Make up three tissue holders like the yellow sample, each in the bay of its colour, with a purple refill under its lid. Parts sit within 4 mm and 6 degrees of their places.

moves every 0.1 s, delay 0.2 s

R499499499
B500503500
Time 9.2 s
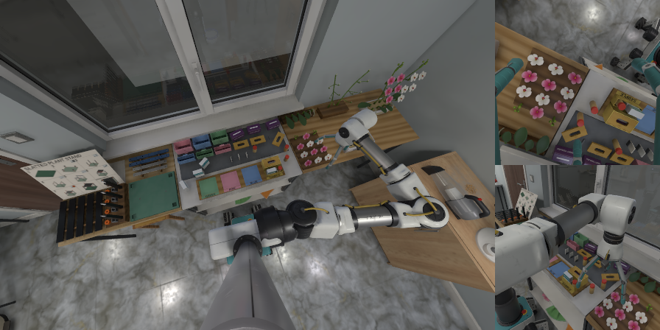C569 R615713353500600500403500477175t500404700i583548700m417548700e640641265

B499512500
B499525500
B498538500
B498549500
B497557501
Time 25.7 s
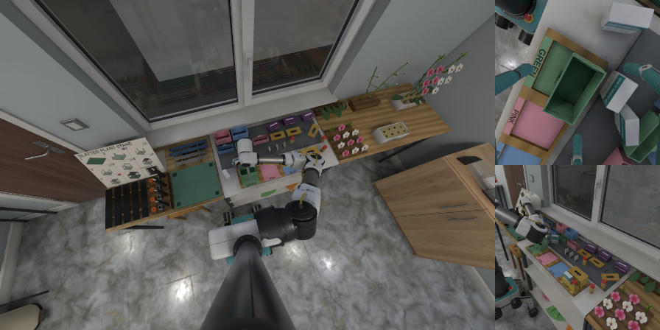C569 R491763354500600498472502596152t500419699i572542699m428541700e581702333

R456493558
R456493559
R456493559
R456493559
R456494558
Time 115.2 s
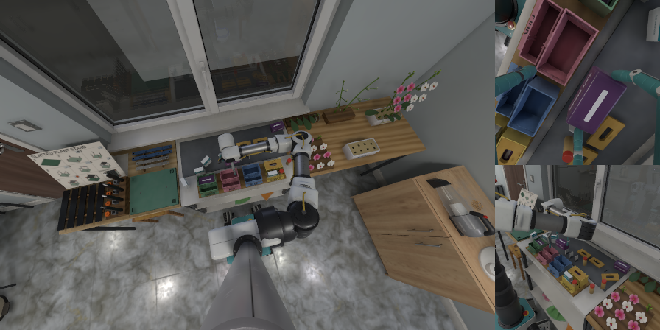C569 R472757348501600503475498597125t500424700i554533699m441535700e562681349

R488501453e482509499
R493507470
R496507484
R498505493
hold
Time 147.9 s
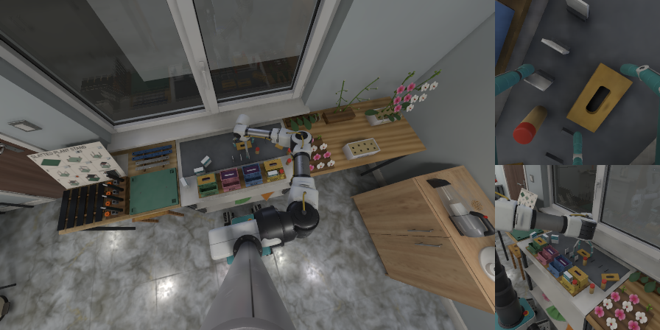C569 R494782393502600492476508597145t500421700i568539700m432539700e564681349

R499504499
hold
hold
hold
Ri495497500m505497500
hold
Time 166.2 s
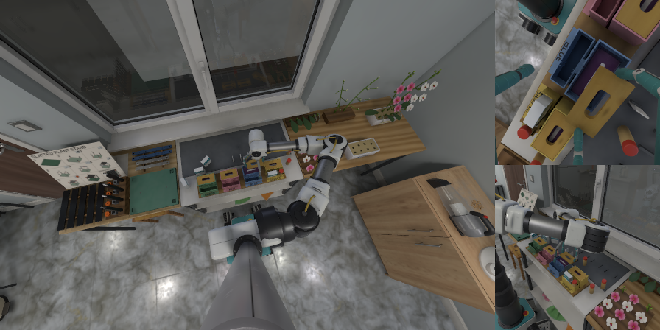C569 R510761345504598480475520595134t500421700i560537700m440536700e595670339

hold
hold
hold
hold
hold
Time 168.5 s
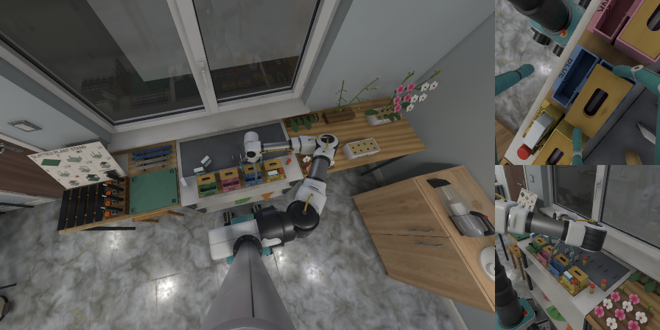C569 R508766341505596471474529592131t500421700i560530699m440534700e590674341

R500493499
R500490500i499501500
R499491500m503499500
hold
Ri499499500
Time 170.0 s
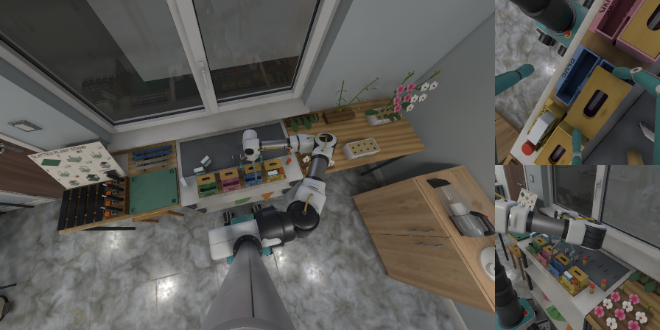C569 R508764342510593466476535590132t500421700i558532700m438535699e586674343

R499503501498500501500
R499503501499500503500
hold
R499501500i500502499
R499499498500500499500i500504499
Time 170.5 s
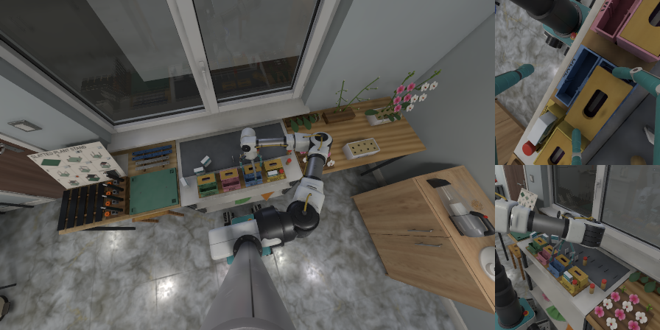C569 R508766343511592462477540589131t500421700i558532700m437532699e584675344

Ri500505498
Ri499504499
Ri497502500m502500500
Ri496498501m502499500
hold
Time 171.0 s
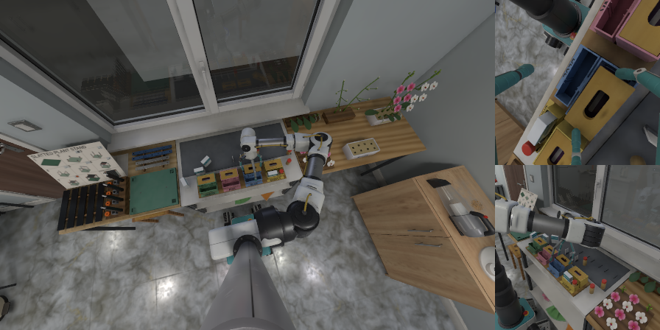C569 R508766342512592462478540589134t500421700i559537698m438533699e584675344

R499497499
R499493499
R499490499
R499489499i500496501
R499491499i500495502m502499500
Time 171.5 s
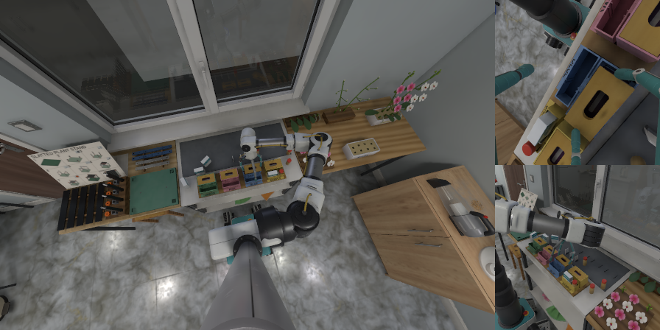C569 R508765342512592462477540589133t500421700i558536699m437533699e584674344

Ri499494502
Ri497496501
R500498499i496499500
Ri496504499
Ri500504499m501499500
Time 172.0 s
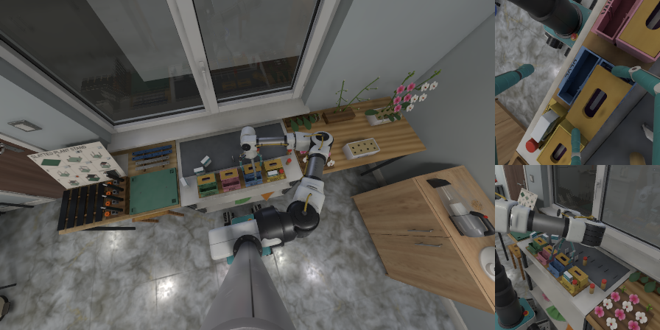C569 R508763342512592462477540589130t500421700i558529701m438532699e584673344

Ri502503499
hold
hold
R501500497503500501500t500505500i507504500m497506501
R503501495506500502500t500501500i511506500m492508501
R505502493511499503500
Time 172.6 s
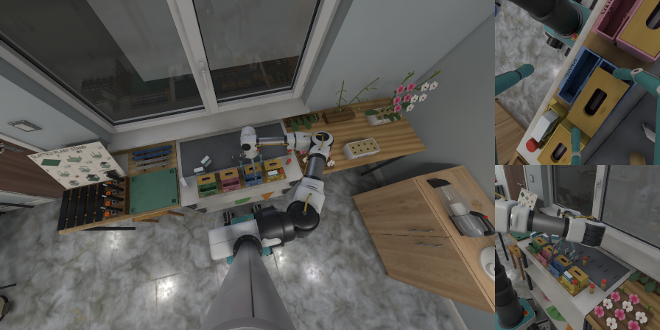C569 R508763342512592462477540589130t500421700i558534700m439531699e585673344

R506503491516499505500m496503500
R506503490519499506500t500499500
R505502490520499507500
R504501491518499506500
R502500492514499504500
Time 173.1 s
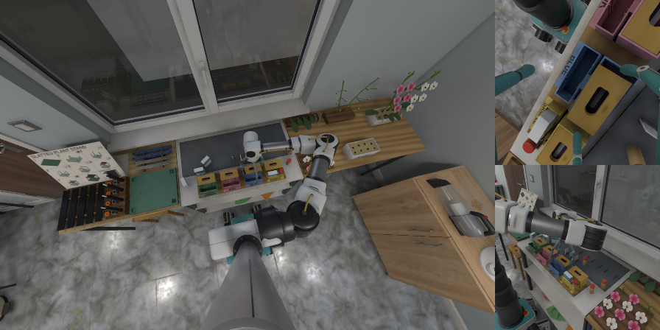C569 R510765341506598480475521594144t500422700i568539700m432539700e594674339

hold
R500499497
hold
hold
hold
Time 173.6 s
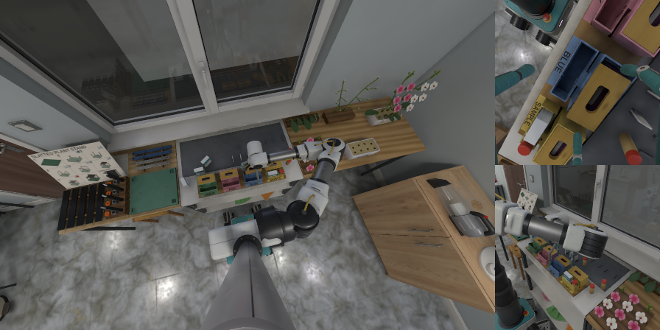C569 R511765341503600492473508596144t500421700i568539700m432539700e598675336

R499502499
R499506499
R499509499
R499510499
R499509499
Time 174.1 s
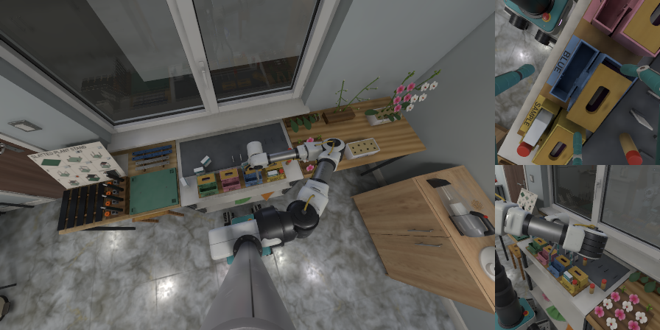C569 R511767340503600492473508596144t500421700i568539700m432539700e597675336

R500508499
hold
hold
hold
R499500499
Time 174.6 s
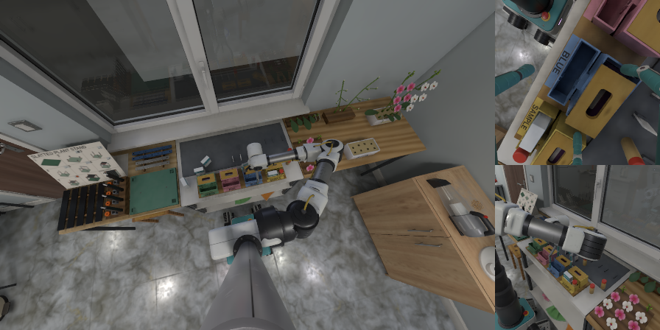C569 R511770340503600492473508596144t500421700i568539700m432539700e597677336

hold
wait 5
Ri494496501m506497501
Ri492495502
Ri490494502m506497501
Ri494497501m504498500
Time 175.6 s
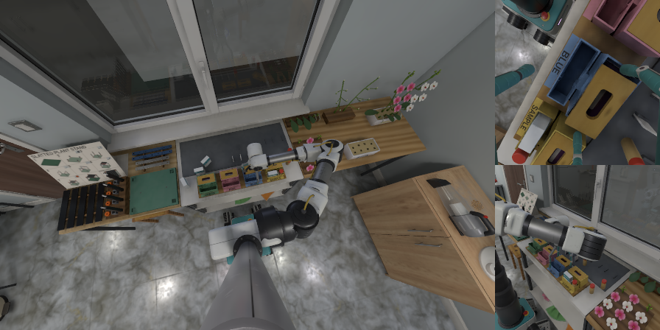C569 R511770341502600492473508596137t500421700i563536701m436537700e597677336

Ri496499500m504498500
Ri498502499m505498500
Ri499504498m506498500
Ri499504498m508498500
Ri497502499m509498501
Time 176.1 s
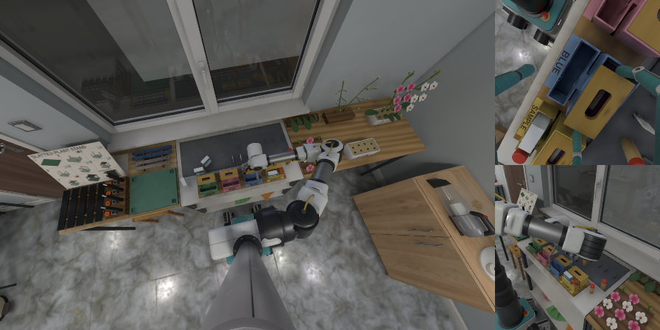C569 R511770340503600492473508596137t500421700i563537700m437535700e597677336

R499499499i493498500m510498501
hold
hold
R498496499498499500500m503499500
R497493500495498500500m503499499
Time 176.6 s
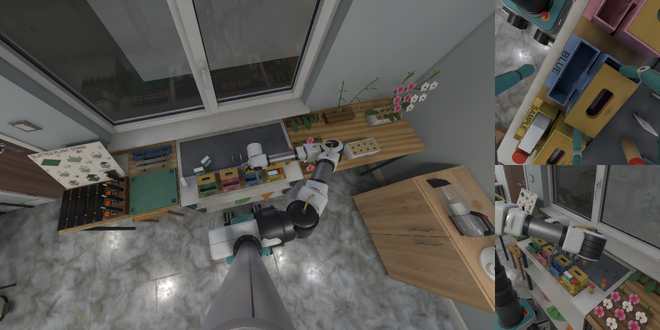C569 R511770341503600492473508596136t500421700i565538698m440534700e597677336

R495491501493498500500m503500499
R494489502491499500500m506501500
R494489502490500500500m510500501e493490507
R494489502490500500500m512499501
R495491501
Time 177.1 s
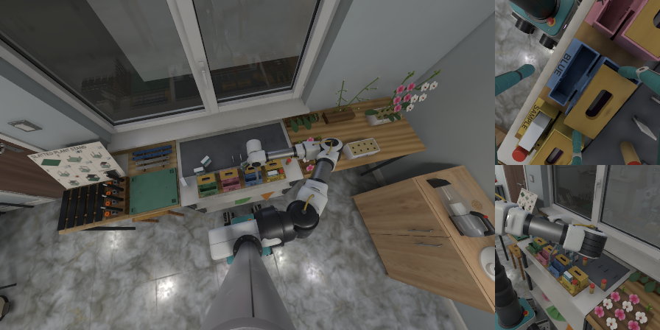C569 R509767341503599484472517594136t500421700i564538698m438535699e595675338

R497494500496500500500
hold
hold
hold
hold
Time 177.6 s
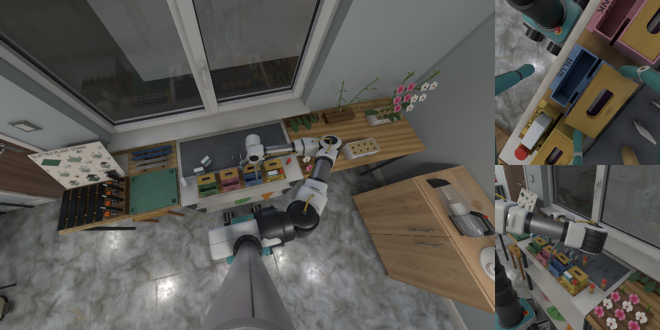C569 R508765341503597477472523593136t500421700i565538698m440535699e594674339

R499499499499501499500
R499501498498502499500
R498503498497502499500
R498505498
R499505499
R501504499
R501502499500500499500
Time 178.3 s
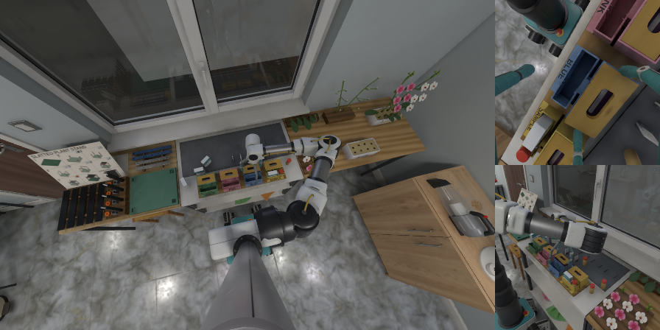C569 R508767340503597475474525593136t500421700i565538698m440535699e593674340

R501502500
R499501500501500498500
R497501501501500497500
hold
hold
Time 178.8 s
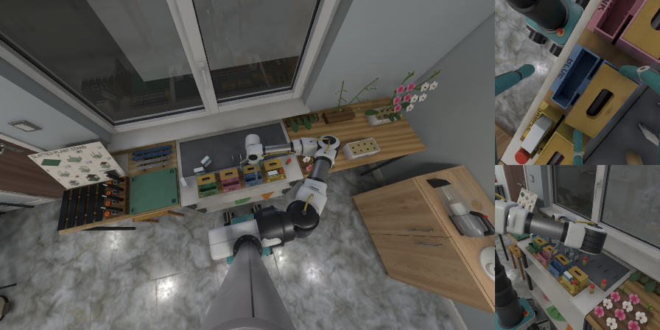C569 R509768340505597475474526593136t500421700i565538698m440535699e592675340

hold
hold
R499499499i504502500m495503500
hold
Ri505503500m494503500
hold
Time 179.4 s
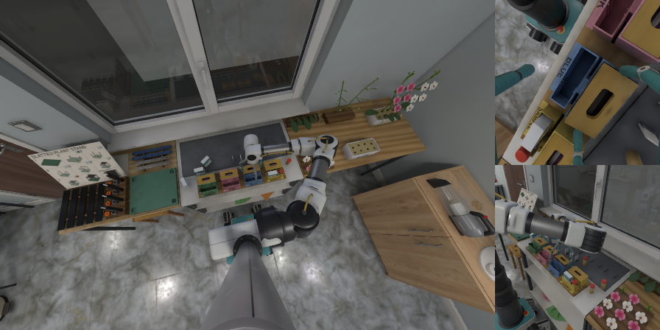C569 R508768341506597475475526593139t500421700i567539698m438536699e591675341

Ri501500501
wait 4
R499490499
R499479499
R499466499
R500460499
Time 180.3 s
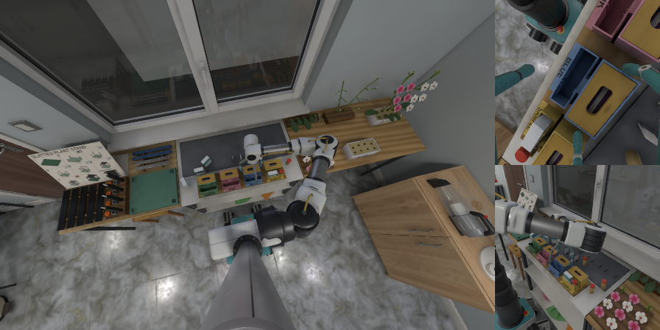C569 R508767341506597475475526593144t500421700i570540699m434539699e591674341

R500463498
R499471499
R499482498
hold
R499495499
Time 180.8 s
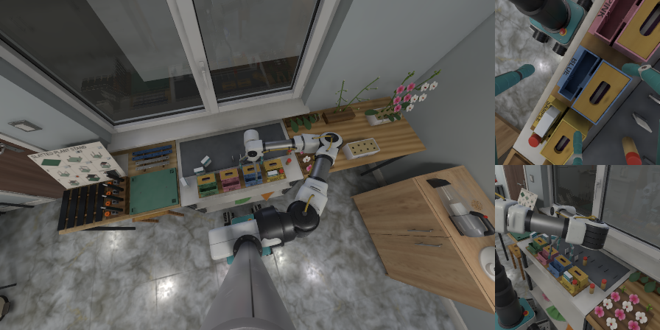C569 R508755341506597475475526593144t500421700i570540699m434538699e592669341

hold
hold
hold
B499501500
B495507500
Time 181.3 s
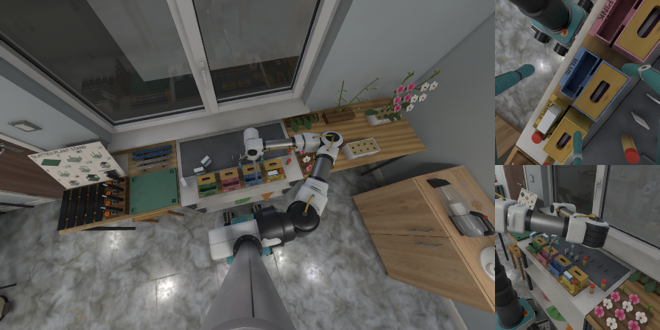C569 R508753341506597475475526593144t500421700i570540699m434538699e592669341

B487519500
B479532500
B472543500
B468549500
B467550500
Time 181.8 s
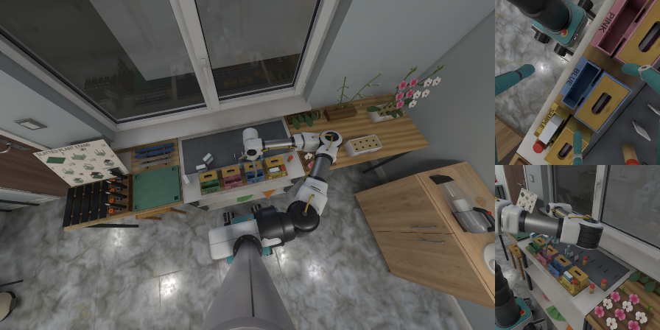C569 R504753340506597475474526593144t500421700i570540699m434539699e586669340

B470544500
B475534500
B484521500
hold
hold
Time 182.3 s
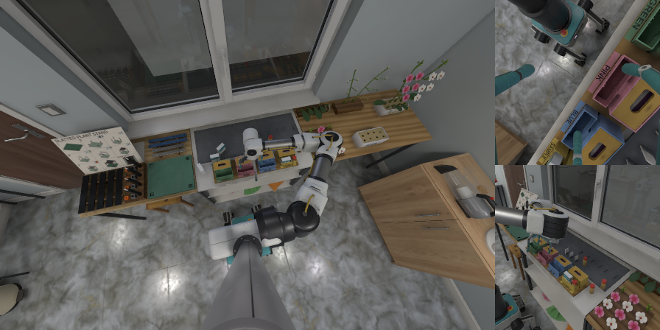C569 R511753342507597475475526593144t500421700i570540699m434539699e597669344

hold
hold
hold
hold
hold
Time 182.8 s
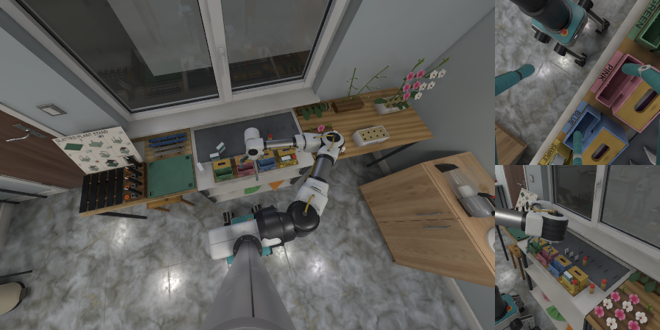C569 R508753341506597475475526593144t500421700i570540699m434539699e592668341

hold
hold
hold
R500498500i498499500m501499500
R501493503t500506500i494496500m506496500
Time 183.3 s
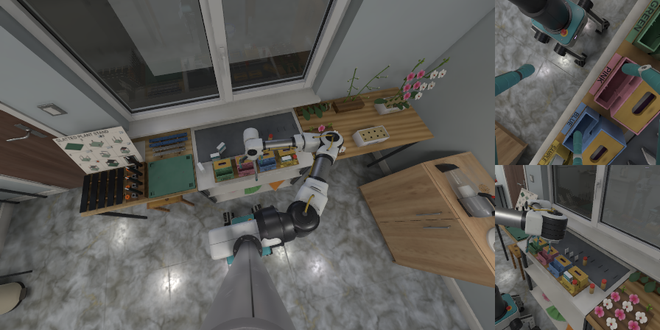C569 R508753341506597475475526593144t500421700i570540699m434538699e592669341

R502489509t500511500i489494500m511494500
R507492525502500500500t500512500i488493500m511493500
R512499541504500501500t500512500i488493500m511493500
R517507555506501501500t500512500i488493500m511493500
R519513562507501502500t500512500i488493501m511494501
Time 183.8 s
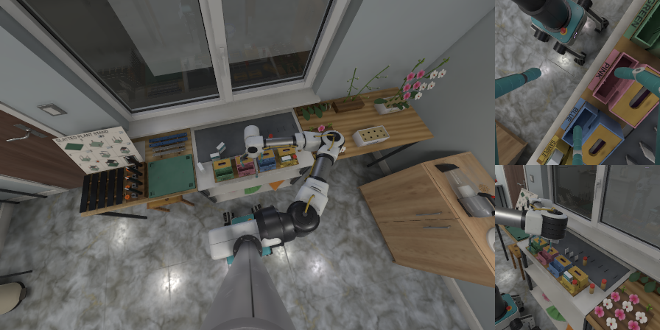C569 R511752349506597477474524594110t500437700i554531699m448529699e593667341

R521516565508501501500t500512500i489494501m511494501
R521517567508501501500t500512500i489494500m511494500e501502499
R521517567509501501500t500512500i490494500m510494500e499502500
R521518567509501502500t500512500i490494500m511494500e496503502
R521518567509500502500t500512500i490494500m511494500
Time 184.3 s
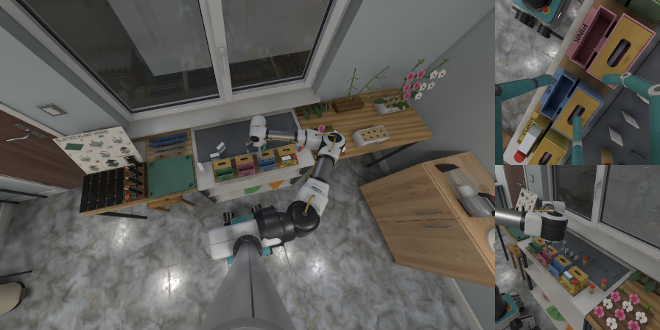C569 R517758372504599484475516596074t500455700i538522699m464521700e594668340

R521519566509500502500t500512500i489494500m511494500
R520520563509500502500t500512500i489494500m511494500
R518521556509501501500t500512500i489494500m511494500
R514520544508501501500t500512500i489494500m510494500
R510518530t500505500i491495500m505497500
